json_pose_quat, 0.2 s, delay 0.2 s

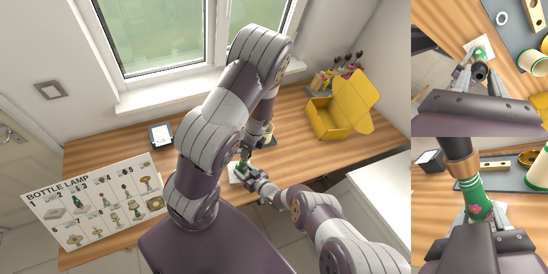R 362 246 71, 15 87 -47, 99 -17 0, 55. L 363 250 221, 0 0 -100, 96 28 0, 39. Base. Head 50 56. Camera -12 56 901, 36 43 -83, 76 -64 0
{"right": {"position": [0.362, 0.246, 0.071], "rotation": [0.333, -0.656, -0.552, -0.392], "gripper": 0.055}, "left": {"position": [0.363, 0.250, 0.221], "rotation": [0.000, -0.599, -0.801, 0.000], "gripper": 0.039}, "base": [0.000, 0.000, 0.000], "head": [0.871, 0.976]}

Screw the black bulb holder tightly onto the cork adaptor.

{"right": {"gripper": 0.043}, "left": {"position": [0.363, 0.250, 0.222], "rotation": [0.000, -0.235, -0.972, 0.001]}}
